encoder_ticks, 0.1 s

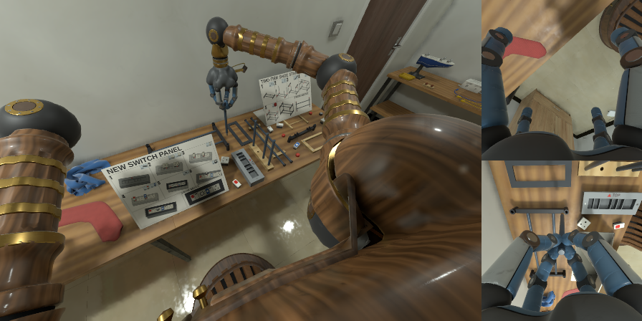R joints 52 94 -81 92 94 -99 -92, 730 -339 1096, 0 0 -100, -67 74 -1, 6, tips 0 -13 178, 13 -1 178, 0 12 178, -13 0 178. L joints -15 95 75 117 -101 -101 -14, 472 565 1131, 0 0 -100, 0 -100 0, 195, tips 0 110 179, 110 0 179, 0 -110 179, -110 0 179. Torso joints 300. Base. Head -32 51. Camera 103 -41 1538, 53 -33 -78, -53 -85 0
2644,3118,1128,3095,3116,924,1003,6,0,-13,178,13,-1,178,0,12,178,-13,0,178,1877,3129,2898,3377,894,896,1894,195,0,110,179,110,0,179,0,-110,179,-110,0,179,300,0,0,2048,1686,2631

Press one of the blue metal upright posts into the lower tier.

2645,3118,1129,3097,3116,924,1004,0,0,9,163,-20,-1,153,0,-20,154,21,-2,152,1877,3130,2898,3377,894,896,1893,195,0,110,179,110,0,179,0,-110,179,-110,0,179,300,35,2,2049,1686,2631
